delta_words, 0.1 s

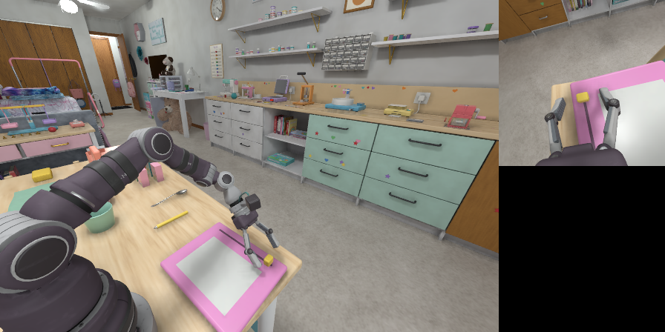R 38 370 321, 52 73 -44, -64 0 -77, 59. Camera 419, 0 43 90, 100 0 0

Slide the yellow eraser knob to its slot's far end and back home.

R left 15 up 37 away 12 tipleft 1 open 33
